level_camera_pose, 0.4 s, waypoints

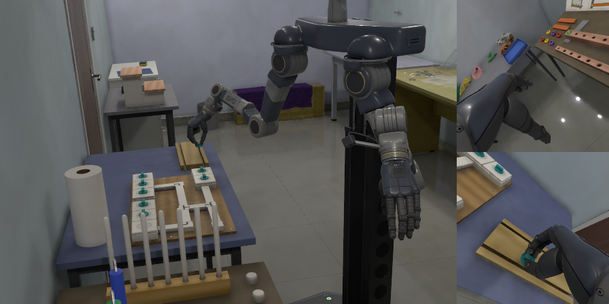R -169 683 2137, 0 100 0, -99 0 -17, 6, tips 15 34 124, 24 56 125, 7 55 125, -10 41 57, -21 40 52. L 341 555 1064, 0 100 0, 9 0 100, 96, tips 15 12 123, 21 -106 124, 4 -106 125, -13 -107 122, -28 -104 102. Base. Camera 772, -2 33 95, 100 6 0
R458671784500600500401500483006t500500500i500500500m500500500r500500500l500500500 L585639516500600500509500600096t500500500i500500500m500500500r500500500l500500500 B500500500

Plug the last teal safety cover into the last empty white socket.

R453668761500600500401500483000t501515495i498493497m499492496r500501499l500501499
